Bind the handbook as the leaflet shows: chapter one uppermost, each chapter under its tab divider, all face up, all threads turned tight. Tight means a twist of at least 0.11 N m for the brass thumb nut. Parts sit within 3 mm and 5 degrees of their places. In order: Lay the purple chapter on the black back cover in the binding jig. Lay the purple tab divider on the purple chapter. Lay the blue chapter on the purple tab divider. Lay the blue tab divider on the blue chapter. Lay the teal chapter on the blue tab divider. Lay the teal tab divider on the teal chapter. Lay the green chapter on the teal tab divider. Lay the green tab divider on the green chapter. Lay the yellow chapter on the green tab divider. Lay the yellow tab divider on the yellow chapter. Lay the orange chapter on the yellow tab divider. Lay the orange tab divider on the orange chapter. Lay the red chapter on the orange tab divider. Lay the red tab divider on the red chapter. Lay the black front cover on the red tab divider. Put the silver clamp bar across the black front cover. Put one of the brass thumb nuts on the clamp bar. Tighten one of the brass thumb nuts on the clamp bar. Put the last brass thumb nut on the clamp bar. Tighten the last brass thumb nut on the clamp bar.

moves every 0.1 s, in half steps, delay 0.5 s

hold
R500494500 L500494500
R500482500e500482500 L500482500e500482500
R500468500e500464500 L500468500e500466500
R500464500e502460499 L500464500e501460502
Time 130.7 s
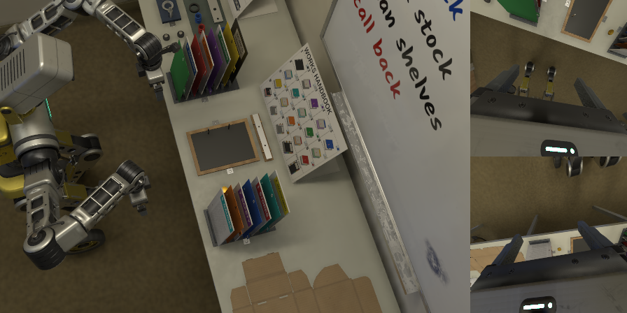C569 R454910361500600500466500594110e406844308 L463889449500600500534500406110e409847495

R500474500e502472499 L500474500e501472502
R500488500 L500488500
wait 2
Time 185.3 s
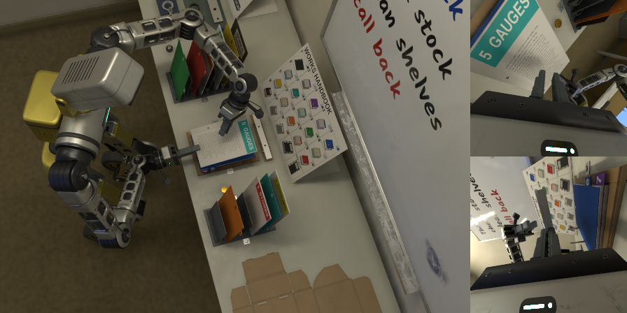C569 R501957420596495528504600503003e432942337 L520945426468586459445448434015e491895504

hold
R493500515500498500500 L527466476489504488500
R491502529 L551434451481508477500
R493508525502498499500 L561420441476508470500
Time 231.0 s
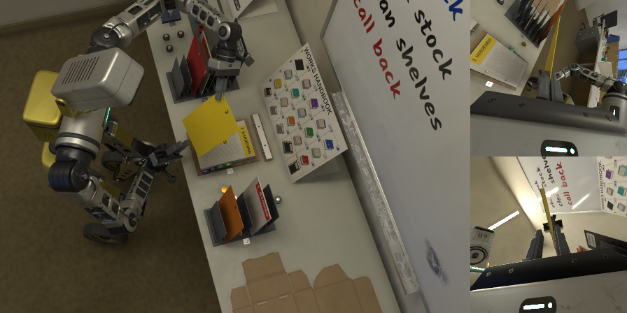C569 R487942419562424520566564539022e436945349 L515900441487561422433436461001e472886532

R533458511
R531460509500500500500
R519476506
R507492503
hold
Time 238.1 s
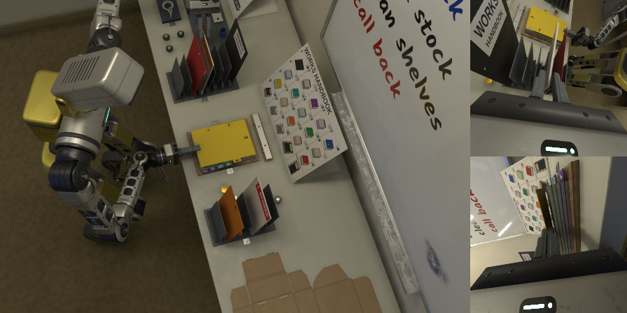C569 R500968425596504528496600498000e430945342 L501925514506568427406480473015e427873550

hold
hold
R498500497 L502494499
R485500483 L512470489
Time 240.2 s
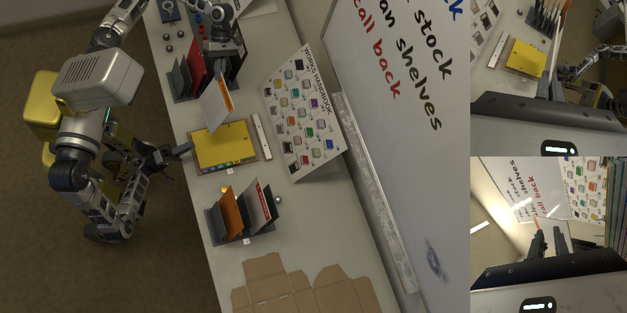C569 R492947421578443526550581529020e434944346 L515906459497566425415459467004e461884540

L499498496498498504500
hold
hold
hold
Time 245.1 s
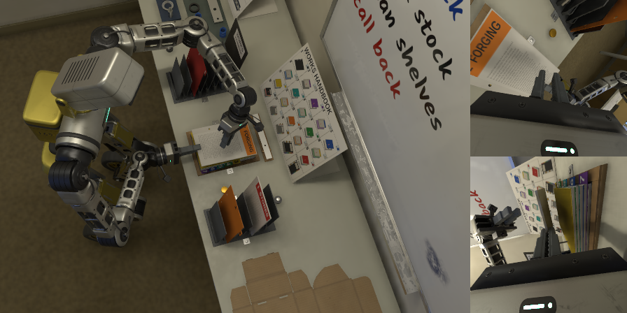C569 R500961424596505528496600498003e431944340 L522938413478587455435453441015e494890498

R500512500 L506470446476512470500
L506472446479512471500
L506476444480512472500e505502479
L507482441482510476500
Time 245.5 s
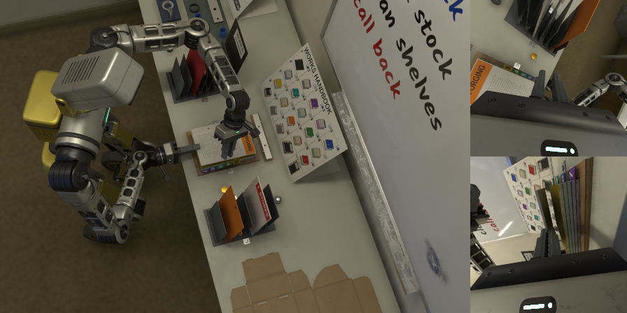C569 R500965424596504529496600499003e430944341 L523927399492582443420461455015e495888494

L512492445487506482500
L509500451492504489500
L506502471
hold
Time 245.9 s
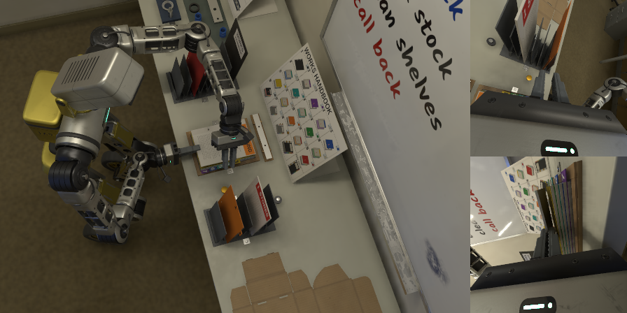C569 R500967424596504529496600499003e430944341 L524921387502573431409473468015e496889491

hold
hold
L501512492
L500526480
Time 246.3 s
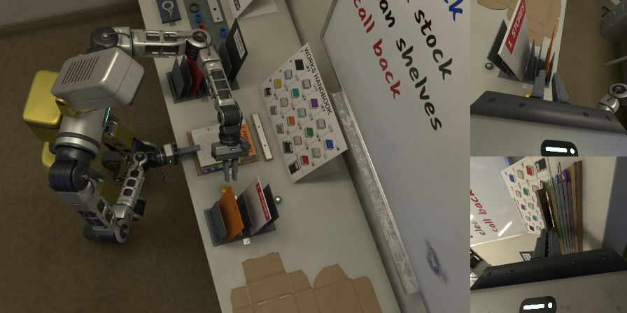C569 R500967424596504529496600499003e430944341 L526920377506568427406480473015e497891485

L500532476
L500530476
L501530477
L499528478
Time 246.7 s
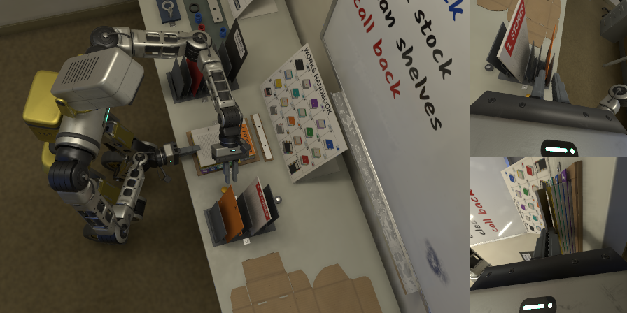C569 R500967424596504529496600499003e430944341 L526921377507567426406480473015e497891484

L499518488
L499506496
hold
R500500500500500500510 L500500500500500500485
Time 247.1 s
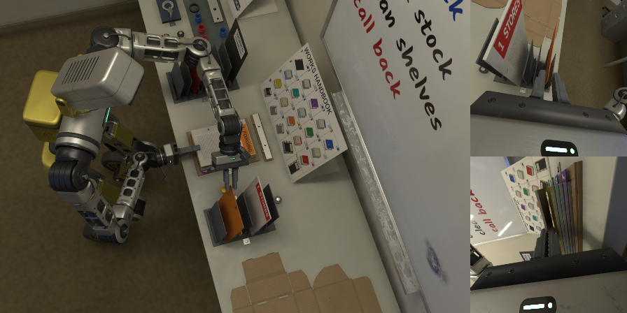C569 R500967424596504529496600499003e430944341 L526928372506567426406480473015e496895479

R500500500500500500508
hold
hold
R498500497 L501494502
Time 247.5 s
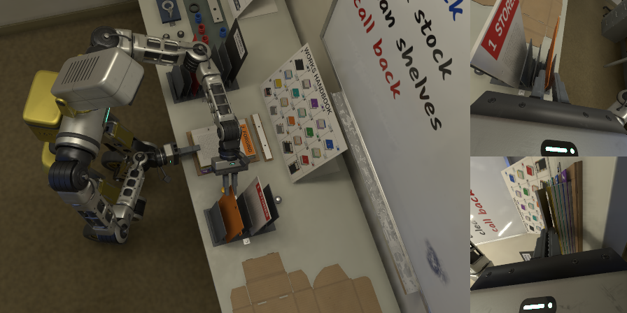C569 R500967424596504529496600499003e430944341 L526930370506567426406479473015e496896477

R485498483 L503470515
R474496472500500497500 L503442532e505468534
R477488475503500490500 L496438560e502466558
R485478486510498483503 L489450580e495474578
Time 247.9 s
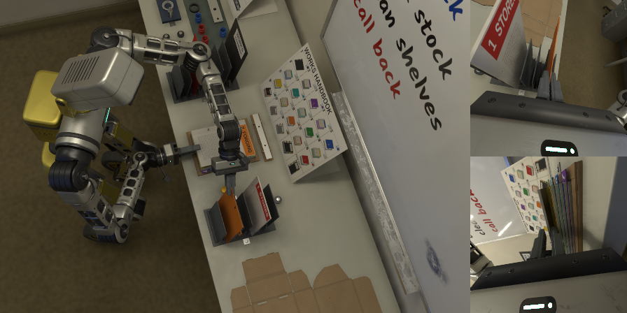C569 R500967424596504529496600499011e430944341 L526930370506567426406480473001e496896477

R494468499514498475500 L482458595
R502460506517498468500 L480460601
R504456509517496465500 L479462604
R500458507517496465504 L480464601500500503500
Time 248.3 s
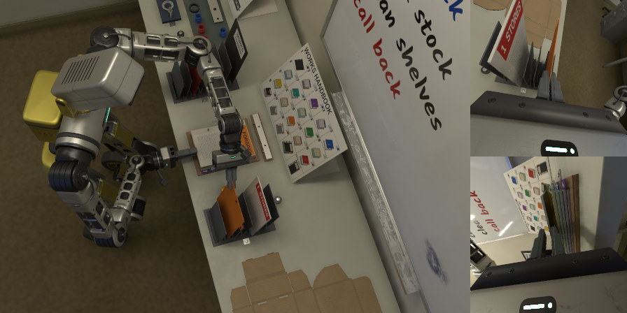C569 R496966420596501529499600500011e428943337 L526921377507567427406480473001e497891484

R494460505517496465500 L480468596499498508500
R487460502517496465500e521500522 L484474591497496517500e458490572
R484462499517496465500 L487478584496492525500
R483466497517496465504 L489478577495490531500
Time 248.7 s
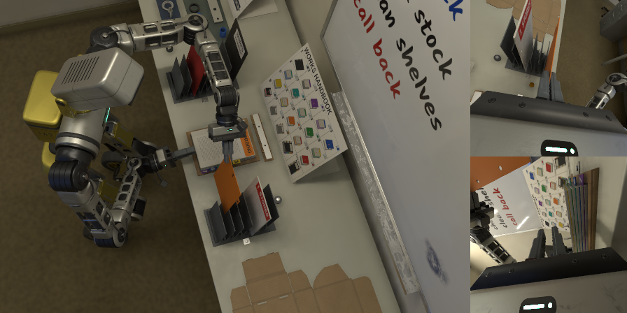C569 R496958421593478530520597511014e429944339 L522912398507567426406480473001e492888504

R478470494519498464500 L488482573496488535500
R474472492520496466500 L490482571496488535500
R474476492516496471500 L490482571494488536500
R478478494513498473500 L491482569496488535500
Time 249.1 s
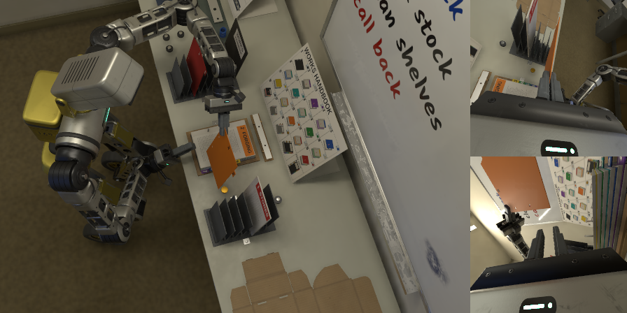C569 R493949421583452528543587524018e433944343 L519906417502566425410469470001e483886520

R486488498508500484500 L493486552497492527500
R494496499 L496492532497494517500
R500500497500500500500 L498498514
R502500499
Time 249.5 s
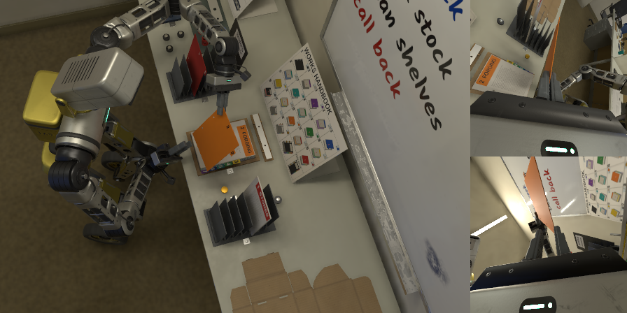C569 R488943419568430522561570536022e435944348 L516902433492563423424446464001e476886529

hold
hold
R514484505500500500497
R529466509500500500492
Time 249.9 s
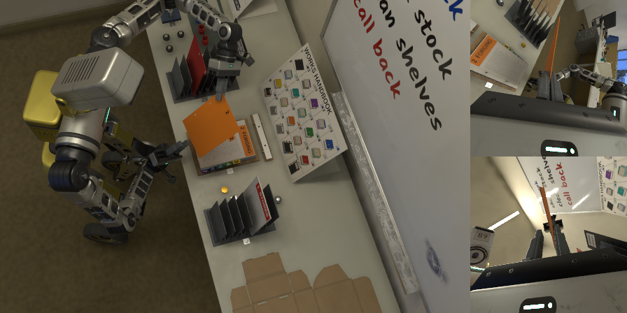C569 R486942419562424520566564539022e436945349 L515900441488560421434436461001e472885533

R536456509
R531460509
R519476506
hold
hold
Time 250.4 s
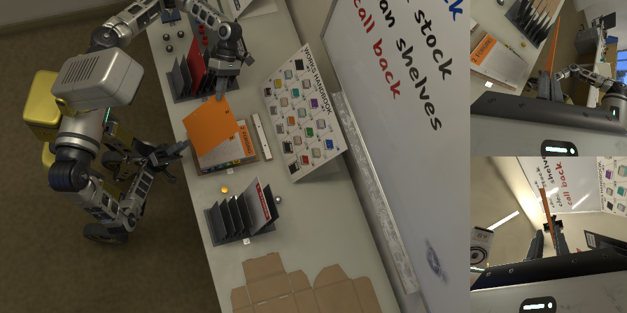C569 R489939420562424520566564539014e437944349 L515900441488560421434436461001e472885533

R500500500500500500486
hold
hold
hold
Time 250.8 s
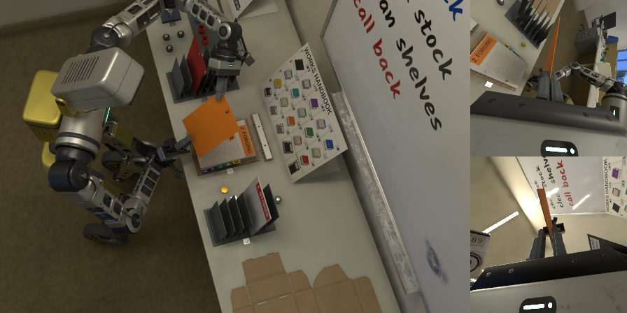C569 R494933421562424520566564539014e440942349 L515900441488560421434436461001e472885533

L500500500500500500514
hold
hold
hold
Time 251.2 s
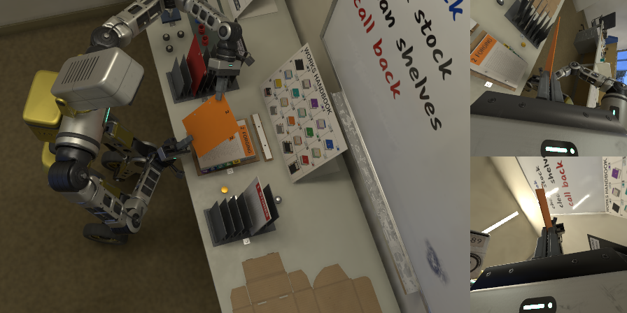C569 R494933421562424520566565539001e440942349 L515900441488560421434436461001e472885533

L502494506
L512470533
R500504500500500503500 L519448558e493478507
R504516499492502513500 L515462544504500502500e498478504
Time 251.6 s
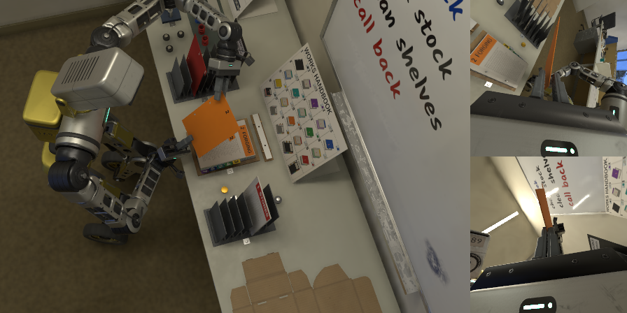C569 R494933421562424520566564539000e440942349 L515900441488560421434436461015e472885533

R510528500488504524500 L507498513508500504500
R513536498485504531500 L505546479515502507500
R513536498483504535500 L504578465521502509500
R512540499483504535500 L503598456525502511500
R512540499482504533500 L503602453527502510500
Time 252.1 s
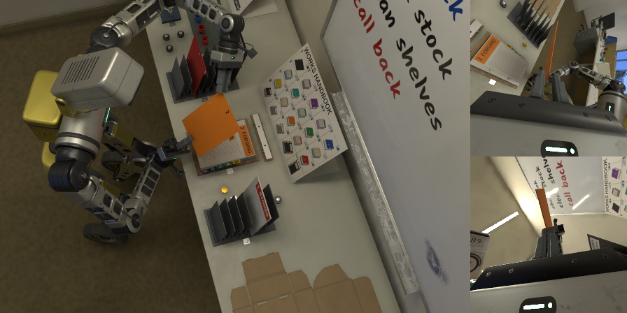C569 R494933421564426520565566538000e439942348 L518893449488560421434436461015e470882534

R510540497482504533500e489498478 L505604452528502512500e542514449
R510542497483504535500 L506602454528502512500
R510542497483504535500 L504602455527502510500
R510540497483504535500 L504602455527500510500
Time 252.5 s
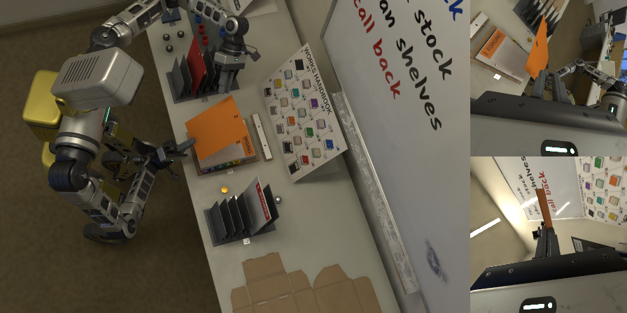C569 R497941421580445526548583527000e435943342 L519904444483569429437437454015e477885528

R509540496483504535500 L504602455527500510500
R506540495483504532500 L504594458525502511500
R505532496486502525500 L503562473517500507500
R505522496491502519500 L502526489
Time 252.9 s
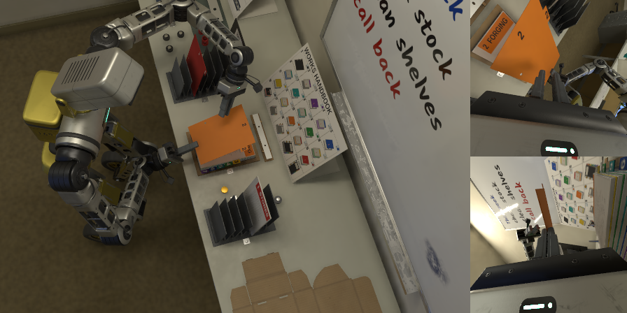C569 R499950421591471529526595514000e432943338 L520926434475580445441442443015e486889516

R502510499
hold
R500500500498500501500
hold
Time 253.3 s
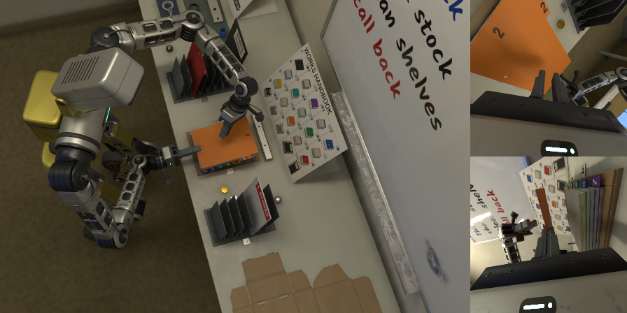C569 R501958420596497528502600502000e430943337 L520946425468586461445449433015e492894501

hold
R496500515 L520466473491506487500e507482490
R494502529 L540434446481510477500e514470478
R493506527 L549420435477510472500
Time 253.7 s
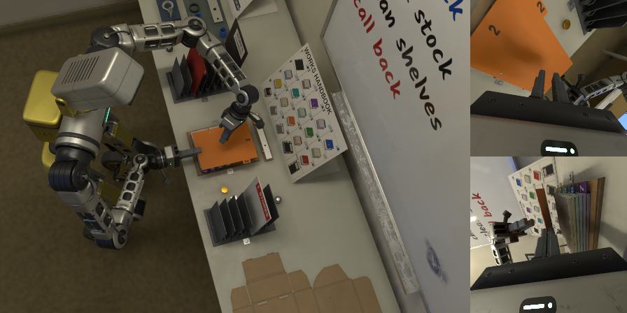C569 R501961420596504527496600499000e429943337 L521948424468587462446450432015e492894501

R495512516 L549424438478510469500
R499516508 L544430441478512469500
R500520503 L540442446476510470500
R500520500 L538454450476510470500
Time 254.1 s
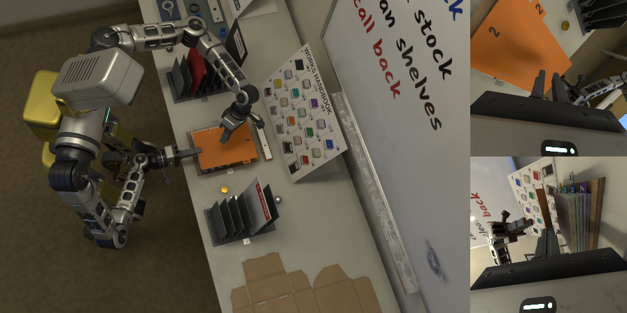C569 R501960422596505527496600499000e430944339 L524943421472587459441451436015e494891498

R500518500 L534460455478510469500
R500510500 L533462457478510469500
L531464458476510470500
R500500500 L532468455477510472500
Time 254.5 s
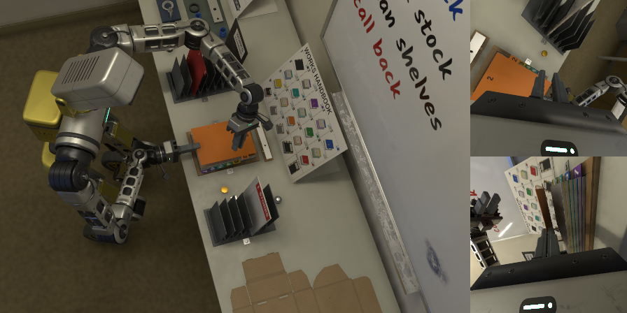C569 R500963425596505527496600498000e429945342 L533928408487583446426456449015e496888493

L529474452481510474500
L526484444484508477500e506502464
L521494440485506483500
L512500462
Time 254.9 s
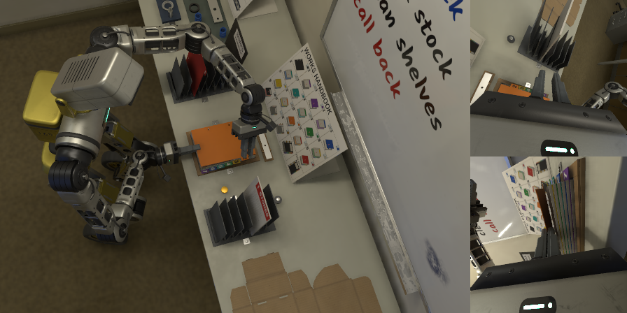C569 R500966425596505527496600499000e429945342 L541919398500575433414466462015e496889490

hold
L500500500
L500500500
L500502497
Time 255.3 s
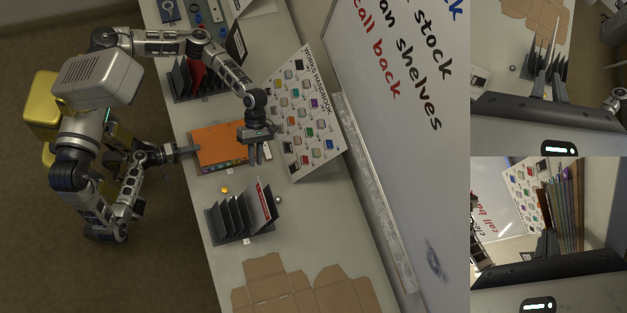C569 R500966425596505527495600499000e429945342 L547914387507564424406478473015e497890483

L500512490
L500522480
L500528476
L501530474
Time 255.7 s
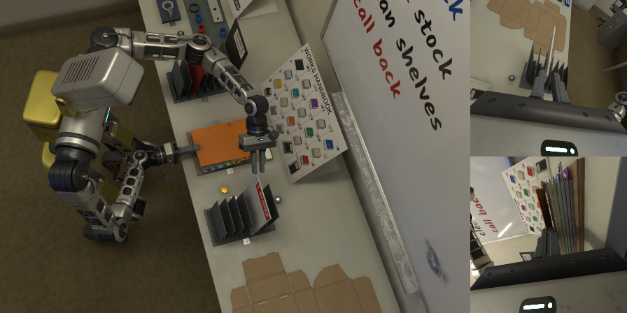C569 R500966425596505527496600498000e429945342 L548914384508562422406479474015e497890481

L502530476
L501526477
L501516487
L499506496
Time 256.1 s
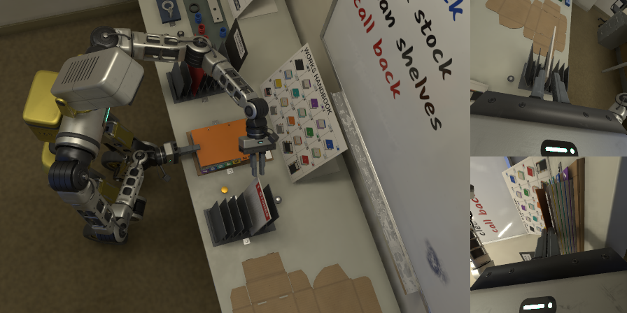C569 R500966425596505527496600498000e429945342 L548918381508562422406479474015e497892478

hold
R500500500502500499510 L500500500500500500485
R500500500502500499509
hold
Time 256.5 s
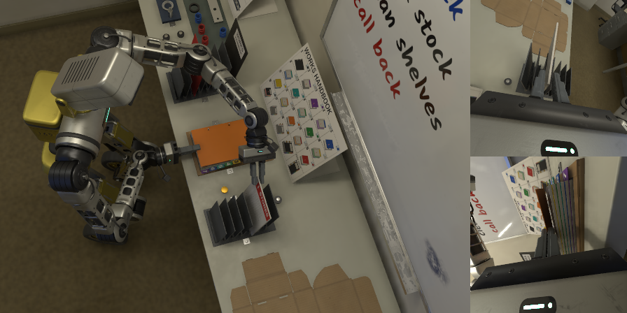C569 R500966425596505527495600498000e429945342 L548923376508562422406479474015e496894473

hold
R498500497 L500494503
R487498485 L501470514
R474496472499500498500e490490470 L502448533
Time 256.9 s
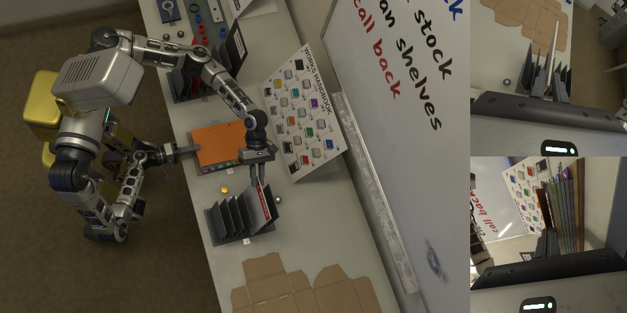C569 R500966425596504527496600499011e429945342 L548924376508562422406479474004e496894473

R476488473503498490500 L495450561
R485478486510498483504 L484468583
R496468498514498475500 L477482601e485500605
R499460506515496469500 L473488606e476502606
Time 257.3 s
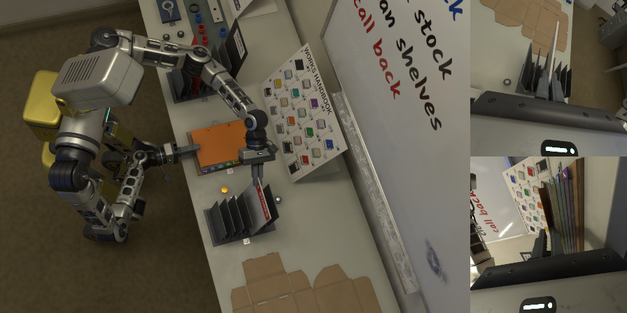C569 R500966424596504527496600499009e428945341 L548923376508563422406479474004e497893474

R500456507517496465500 L470490606e470500601
R496458505519496464505 L468490602500498503500
R491460504519496464500 L465484592498496511500
R487460502518496467500 L460482581497494520500
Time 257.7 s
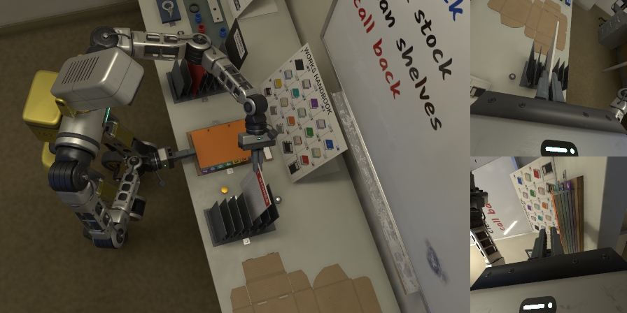C569 R495963420596495528504600504013e428944338 L546914390508563422406479473004e496891491

R483462497518496467500 L456480569496492528500
R479464495517496465505 L453478561495490534500
R475468493517496465500 L451478558494490536500
R474472492518496467500 L449478556494490536500
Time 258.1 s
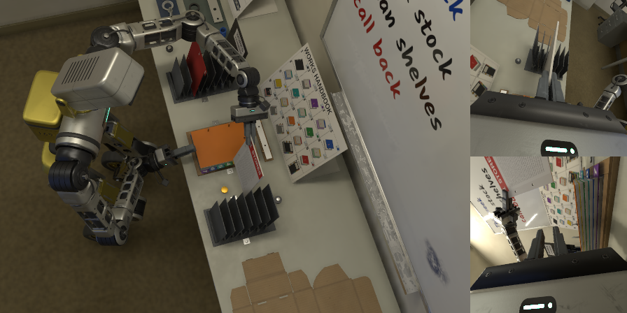C569 R495954421590468529529594516018e431944341 L539912413508562422407478472004e488891511

R477478492514496472500 L451474555494488536500e461486545
R484484495509498481500 L453476551494488536500e458484545
R490492497506500491500 L463480541494492529500
L474488529497494520500
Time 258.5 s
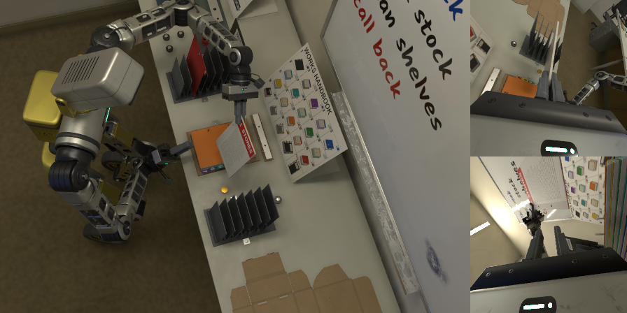C569 R491946420578443525550581529023e433945345 L530907427501561421415458467004e480890523

R500500500500500500500 L488494514
L495498504500500503500
hold
L502500499498500501500
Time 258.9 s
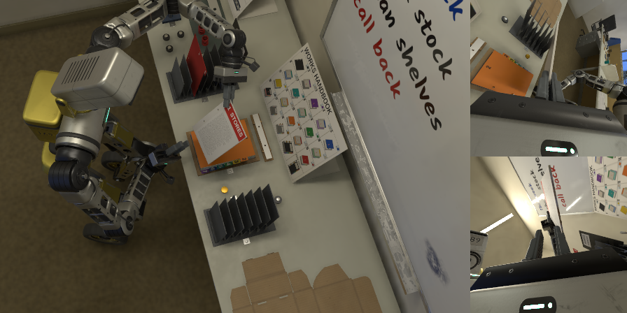C569 R487942419566428521563568538023e434945347 L520902438492557418432437463004e472888532

R503498500500500500496
R515484504
R530468508500500500494
R535460511
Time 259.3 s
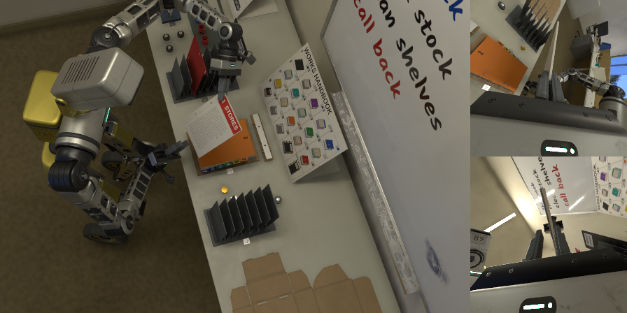C569 R486942419566428521563568538023e434945347 L517901441490556418437433462004e470887533

R534464510
R520476508
hold
hold
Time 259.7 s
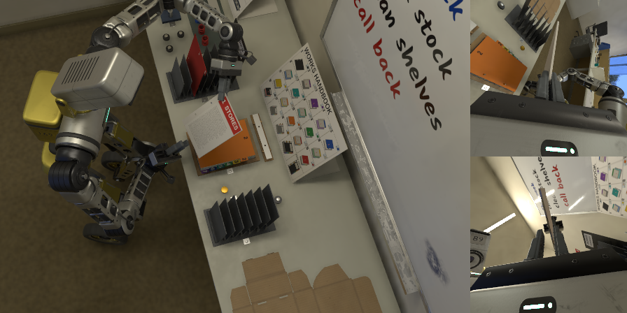C569 R488939420566428521563568538013e436944347 L517901441490555417437432462004e471887533

R500500500500500500486
hold
hold
hold
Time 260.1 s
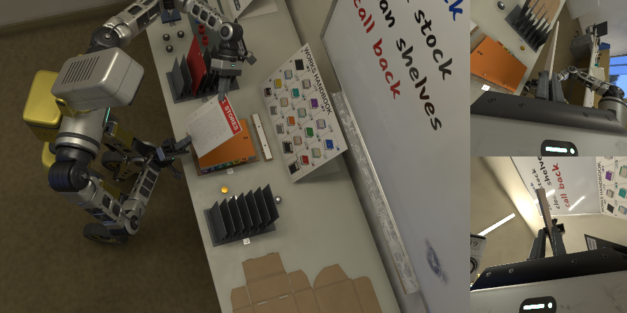C569 R494933421566428521563568538014e439943347 L517901441490555417437432462004e471887533

L500500500500500500511
hold
hold
hold
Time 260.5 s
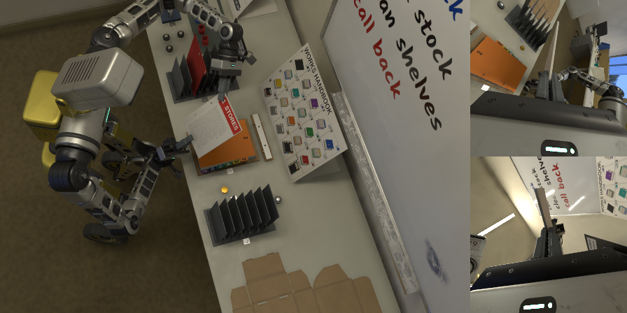C569 R494933421566428521563568538003e439943347 L517901441490555417437432462004e471887533

L502494506
L510470535
R502502499498500501500 L517450561
R504514499494502512500 L514466547504500502500
